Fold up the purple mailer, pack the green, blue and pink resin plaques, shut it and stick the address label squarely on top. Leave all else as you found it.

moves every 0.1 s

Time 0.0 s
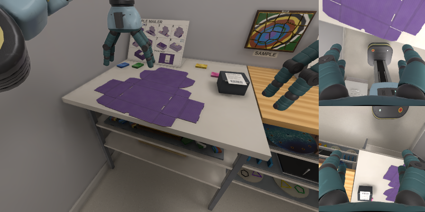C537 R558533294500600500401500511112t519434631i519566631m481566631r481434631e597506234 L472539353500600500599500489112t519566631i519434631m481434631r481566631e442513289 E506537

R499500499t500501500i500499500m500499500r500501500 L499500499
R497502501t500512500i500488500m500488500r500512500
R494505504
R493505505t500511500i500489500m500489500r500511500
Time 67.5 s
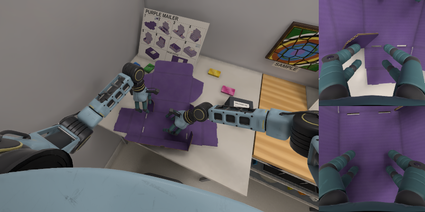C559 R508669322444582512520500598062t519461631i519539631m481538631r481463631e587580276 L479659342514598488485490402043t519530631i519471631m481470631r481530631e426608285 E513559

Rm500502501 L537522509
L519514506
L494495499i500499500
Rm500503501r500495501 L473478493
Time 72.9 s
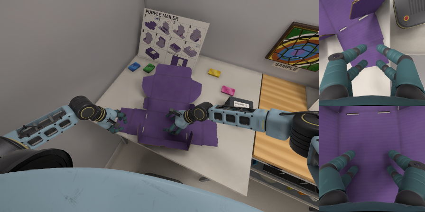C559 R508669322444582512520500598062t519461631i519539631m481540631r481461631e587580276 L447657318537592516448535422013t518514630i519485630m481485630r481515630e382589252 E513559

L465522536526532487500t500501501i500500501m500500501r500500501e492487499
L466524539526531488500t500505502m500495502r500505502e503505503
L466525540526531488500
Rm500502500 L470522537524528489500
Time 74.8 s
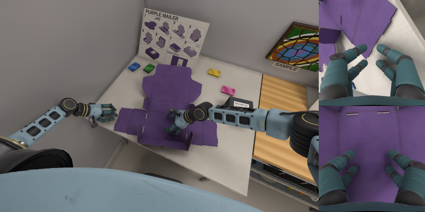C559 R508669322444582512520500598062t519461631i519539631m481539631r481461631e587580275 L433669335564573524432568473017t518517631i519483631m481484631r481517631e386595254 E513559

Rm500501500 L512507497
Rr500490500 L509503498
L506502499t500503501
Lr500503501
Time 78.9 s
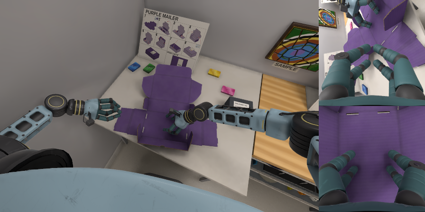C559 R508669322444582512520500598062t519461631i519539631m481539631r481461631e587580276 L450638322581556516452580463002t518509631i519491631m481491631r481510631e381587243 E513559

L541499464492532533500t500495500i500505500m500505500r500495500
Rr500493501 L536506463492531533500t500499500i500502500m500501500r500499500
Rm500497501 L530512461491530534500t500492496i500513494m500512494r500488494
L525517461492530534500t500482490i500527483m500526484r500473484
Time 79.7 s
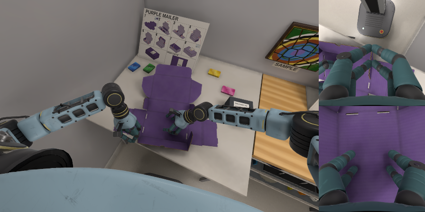C559 R508669322444582512520500598062t519461631i519539631m481539631r481460631e587580275 L467648296515593465402518506000t518505630i519494631m481495630r481506630e391593275 E513559

Li500502499m500502499
Lt500500499i500503498r500498498
Rr500495501 L500500499m500502498
hold
Lt500498500m500502499r500497499
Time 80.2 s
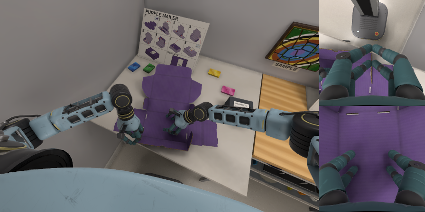C559 R508669322443582512520500598062t519461631i519539631m481539631r481461631e587580275 L467648295509593464401513510000t518507630i519494630m481493630r481507630e396596278 E513559

Le505511491
Lt500501501i500499501m500499501r500500501e511520482
Li500498501m500498501r500502501e517527475
Lt500500499i500501499m500501499r500499499e520527473
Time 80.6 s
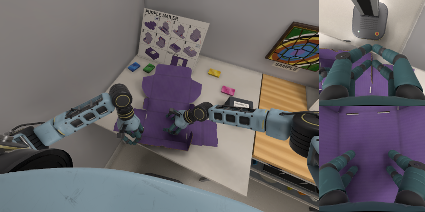C559 R508669322443582512520500598062t519461631i519539631m481539631r481461631e587580275 L468648295509593464401514510000t518508631i519492631m481492631r481508631e399601273 E513559

Lt500489494i500518490m500517490r500483490
Rr500495501 Lt500479487i500532477m500531478r500469478e510511489
Rm500497501 Lt500479486i500532475m500531476r500469476
Lt500486492i500523484m500523485r500477485
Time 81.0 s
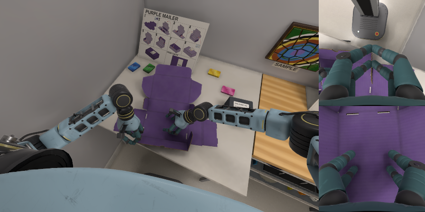C559 R508669322443582512520500598062t519461631i519539631m481539631r481461631e587580275 L467648295509593464401513510000t518505628i519496629m481495629r481505629e403606269 E513559

Lt500493496i500514491m500513492r500486492
Lt500499499i500504497m500504497r500496497
Rm500496500 Lt500504501i500497500m500497500r500503500
R499505495r500495500 L495502501502498497500t500505501i500496501m500496501r500504501
R499498495 L487506502504495494500t500509502i500490502m500491502r500509502e476487488
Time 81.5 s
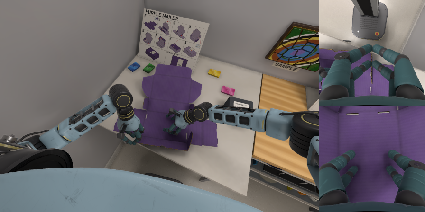C559 R508669322444582512520500598062t519461631i519539631m481539631r481461631e587580275 L467649295509593464401514510000t518509629i519493629m481492629r481508629e402606268 E513559

R493496491499499496500 L480508503506492490500t500512502i500486502m500487502r500513502
R484496485498498490500r500497500e483480519 L476509502507490489500t500510501i500487501m500488501r500512501
R475497479497497485500m500499500r500502500e469475527 L475509502507489488500i500492501m500492501r500508501
R472500476496496482500m500502500r500504500e460477527 L474510503507489488500t500502500m500497500r500503500
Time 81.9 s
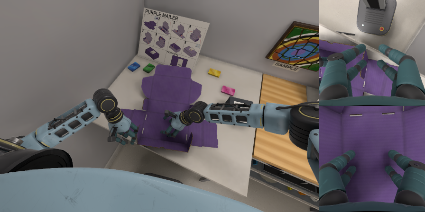C559 R504668317450586509518500598062t519461631i519539631m481536631r481457631e583574279 L461651296524593472403525501025t518521631i519480631m481480631r481520631e391599259 E513559

R477501477497497484500 L474510504507489488500t500499500i500499500
R486501480m500503500 L475510504508489488500
R494500482 L477511504508489489500i500501500m500501500r500499500
R498500483 L478511504508489489500
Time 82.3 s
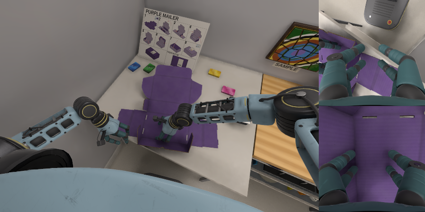C559 R499669311463593506516500599062t519461631i519539631m481538631r481461631e575570284 L453655298540590484408539492025t518520631i519479631m481479631r481521631e384591248 E513559

R498500483 L478511504508489489500
R497500483 L477512505508489488500t500499500i500501500m500501500r500499500
R500499490e505505497 L476513505508489488500
R506497501e509505495 L476514505507489489500
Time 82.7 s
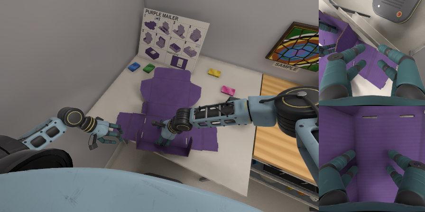C559 R497668306463593506516500599062t519461631i519539631m481539631r481462631e575570284 L445659300553585497416552485023t518519631i519480631m481481631r481519631e382588237 E513559

R513496511500500504500 L478514505507489489500
R517497515501499510500 L479514506507489489500
R520498515502500515500 L480515506508489489500
R520499515503500518500 L480515506508489489500
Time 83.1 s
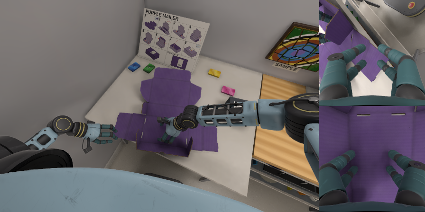C559 R502668310455589506515501599062t519461631i519539631m481539631r481461631e582572281 L438663303564576511426564479022t518519631i519480631m481481631r481519631e386590229 E513559

R517504512503501516500 L480515506508489489500
R510512507 L480515507507489489500
R505515502 L484512505506491491500
R501511500501500501500
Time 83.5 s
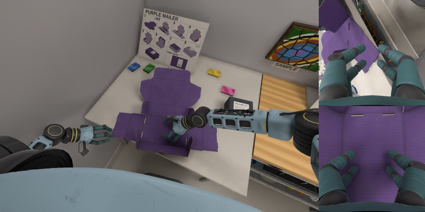C559 R505669314443582509516500599062t519461631i519539631m481538631r481461631e587578276 L431668306571566525438575477022t518519631i519480631m481481631r481519631e392595225 E513559

hold
L500501501
L501500502500500500500
Rm500502501
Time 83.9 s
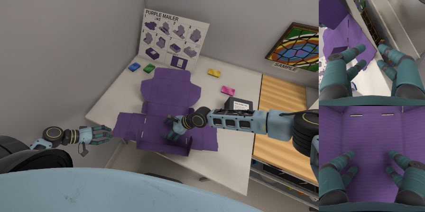C559 R505669315443582509516500599062t519461631i519539631m481537630r481461631e588579276 L431669306571564528440577477022t518519631i519480631m481481631r481519631e393596225 E513559

Rm500503501 L501500501
Rr500501501
Rm500504501 L502503500500500499500
L505512498501499496500
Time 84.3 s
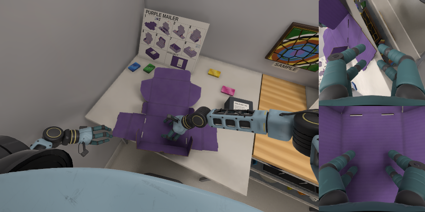C559 R506669315443582509516500599062t519461631i519539631m481537630r481461631e588578276 L431669306572564528441577477022t518519631i519480631m481481631r481519631e393596225 E513559

L511521496502499494500
Rm500505501r500501501 L522519495502499494500
L528509496
Rm500505502 L523491499499500496500
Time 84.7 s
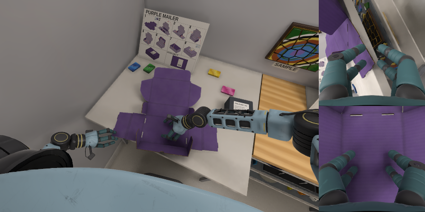C559 R506669315443582509516500599062t519461631i519539631m481537631r481461631e588578276 L438674305576558530446581478022t518519631i519480631m481481631r481519631e398601225 E513559

L513478502496500495500
Rm500506502r500501501 L507469505493500498500
L507467507491501499500
Rr500501501 L508465506491501491500
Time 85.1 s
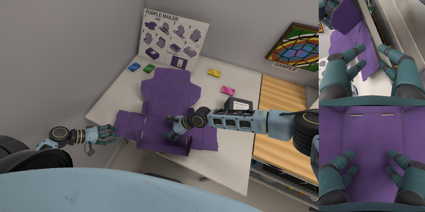C559 R506669315443582510516500599062t519461631i519539631m481538631r481461631e588578277 L440665306577558525448581472022t518519631i519480631m481481631r481520631e395598225 E513559

L508464504493501480500
Rm500507501 L509462502494501470500
L512462501495501467500r500498500
L518463499496500472500r500497499e508508501
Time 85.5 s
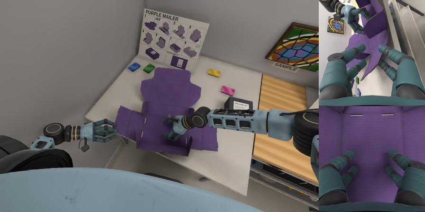C559 R506669315444582510516500599062t519461631i519539631m481538631r481461631e588578277 L444652306592533521475591466022t518519631i519480631m481481631r481522632e396599227 E513559

L526465498498500480500r500496499
Rm500508500 L537469496
L544474495r500495499
L549479494
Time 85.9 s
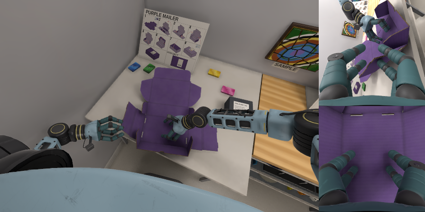C559 R506669315444582509516500599062t519461631i519539631m481538631r481462631e588578277 L455641305595522521486593465022t518519631i519480631m481481631r481519631e398600224 E513559

Rm500508500 L551485494500500499500
L556493493r500498500e510506495
L554499493e510508498
Rm500508501 L527500497
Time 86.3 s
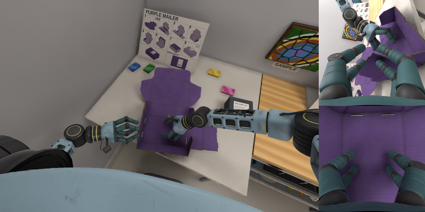C559 R505669315443582509516500599062t519461631i519539631m481538631r481462631e588578276 L473639302595521521487593465022t518519631i519480631m481481631r481516631e401601222 E513559

L495498502r500501500
Rr500500501 L469496506
Rm500509501 L458497508r500502500
L448506509
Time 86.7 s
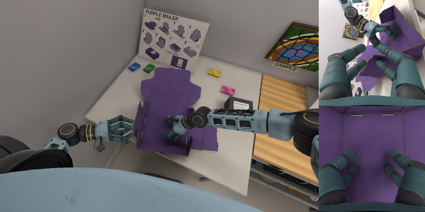C559 R505669315443582509516500599062t519461631i519539631m481538631r481462631e588578277 L464637303595521521487593465022t518519631i519480631m481481631r481518631e400600222 E513559

Rr500499501 L439514511r500502501
L436514511
Rm500509500 L444506512500502503500t500496500i500505500m500504500r500496500e483493517
L474493512498509514500r500495500
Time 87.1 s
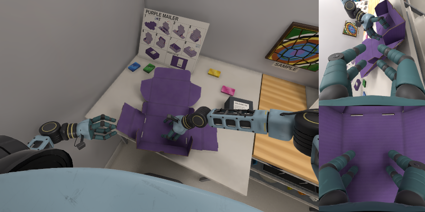C559 R506669314443582509516500599062t519461631i519539631m481538631r481462631e588578277 L444641306595522520485593465019t518517631i519482631m481482631r481517631e396599225 E513559

L506484511497518527500t500495500i500505500r500494500
Rr500498500 L531485503496524536500t500495500i500505500m500504500r500495500
L542492493497526539500t500495500i500505500m500504500r500495500
L544502482497527540500t500495500i500505500m500504500r500495500
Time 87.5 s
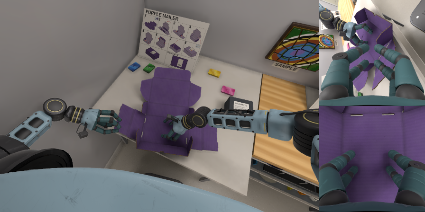C559 R505669315443582509516500599062t519461631i519539631m481538631r481462631e588578276 L452638306581558494443577471007t518511631i519488631m481487631r481511631e383589237 E513559

L541508475497527540500t500495500i500505500m500504500r500495500
L535515470496527540500t500495500i500505500m500504500r500495500e497490574
Rm500510501 L528519468496526540500t500495500i500505500m500504500r500495500e520519564
L524523468497526541500i500504500m500504500e542544552
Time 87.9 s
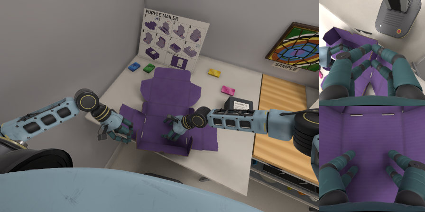C559 R505669314444582509516500599062t519461631i519539631m481538631r481461631e588578276 L463644295542586471410542491000t518506631i519492632m481491631r481506631e380585260 E513559

L522521471498525538500m500504501
Rm500511501 L517514481499518527500m500504500
Lt500496499i500506498m500503499r500495498
Rr500498501 Lt500495498i500508497m500504497r500493497
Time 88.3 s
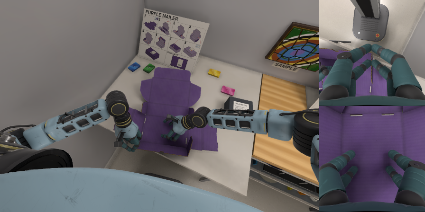C559 R505669314443582510516500599062t519461631i519539631m481538631r481461631e587578276 L467649288510593465401514509000t518506632i519493632m481492632r481506632e394598271 E513559

Rm500512500 Li500507497m500504498
Lr500494498
Li500507497m500505498r500494498
Rm500512500 Lm500505498
Rr500498501 Lt500496498r500495497
Rm500513500 Lt500497498i500506497m500504498
L501501502
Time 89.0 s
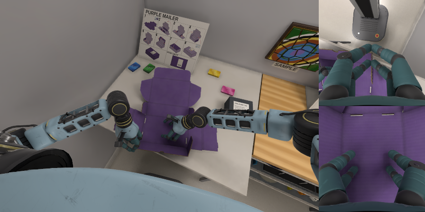C559 R505669314443582509516500599062t519461631i519539631m481538631r481462631e588578276 L467649288510593465401514509000t518506631i519493632m481492631r481505631e395599272 E513559

L501501502500500501500m500505498
Li500506497
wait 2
Lm500504498
Rm500513500r500497501 L501501502
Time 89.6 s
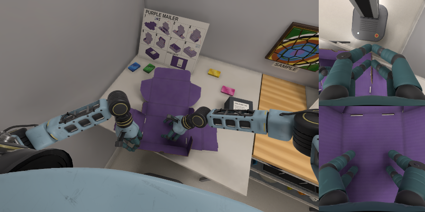C559 R505669314443582509516500599062t519461631i519539631m481538631r481462631e588578276 L467649289509593465401513509000t518506631i519493631m481492631r481505631e395599272 E513559

L502508507i500505498
Rm500514500 L503515513t500497498
L504516519r500496498
L505510521
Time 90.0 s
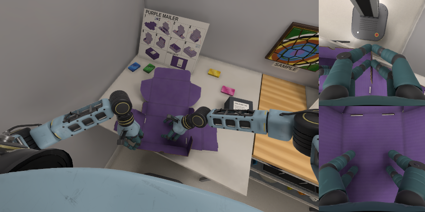C559 R505669314443582509516500599062t519461631i519539631m481538631r481462631e588578276 L468652292509593464401513509000t518506631i519493631m481492631r481505631e397600273 E513559

L506506523t500498499
L506507524m500502499
Rr500496501 L507510525i500504497r500498499
L506513526m500502499r500499500
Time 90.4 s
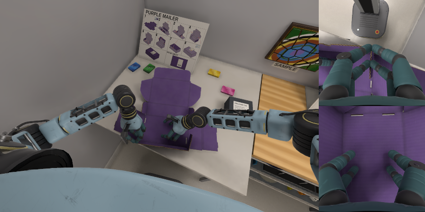C559 R505669315443582509516500599062t519461631i519539631m481539631r481462631e587579277 L469653300509593465401513510000t518506631i519494631m481491630r481502629e401602277 E513559

Rm500513500r500495501 L506516525i500504498m500502499r500501500
R501507500 L504518522m500502499
R501497499 L503515515
R504484499499500501500i500499500m500507500r500498500e509488500 Lm500502499r500502501
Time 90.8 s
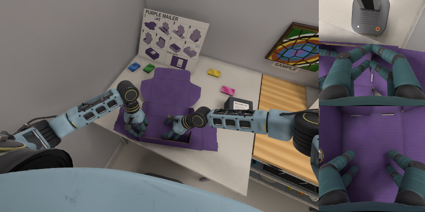C559 R505669314444582509516500599062t519461631i519539631m481543631r481461632e588578276 L471656307509593464401513510000t518506631i519494630m481490630r481502628e405603280 E513559

R518465497495504508500t500507499i500489499m500487499r500511499e530486485
R535450498490510515500t500518497i500473495m500464495r500529494 Li500503499
R552446500486514521500t500528493i500459486m500451485r500543485
R560449508485515524500t500498501i500505501m500501500r500496500 Lt500498499
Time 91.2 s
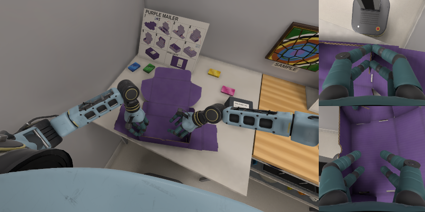C559 R514656313434575508524511596022t519478628i519516627m481518628r481484628e600574268 L471656307509593464401514510000t518507631i519494630m481489629r481503628e406603280 E513559

R559460525485515525500t500487503i500519504m500518503r500481504
R552473544485515525500i500526506r500474506
R536489563485515525500 Li500502500
R520500570486514523500
